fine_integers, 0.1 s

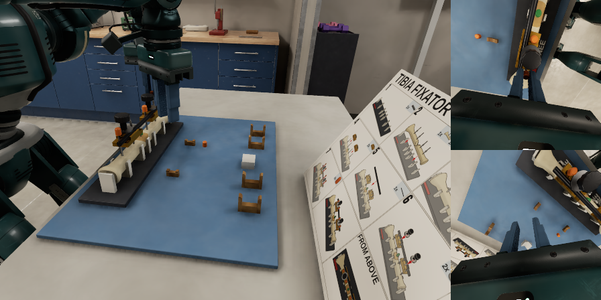R 495 -118 1024, 0 0 -100, -77 64 0, 26. L 373 104 993, 0 0 -100, -100 -1 0, 11. Base. Camera 679 -619 1225, -12 87 -47, 99 15 2
49476,-11765,102409,13376,-28417,-31,2631,37336,10408,99349,-22294,22119,-54,1096,0,0,0

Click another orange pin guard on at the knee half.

49490,-11763,102395,13376,-28414,-32,2631,37348,10331,98122,-22268,22157,-59,30,0,0,0
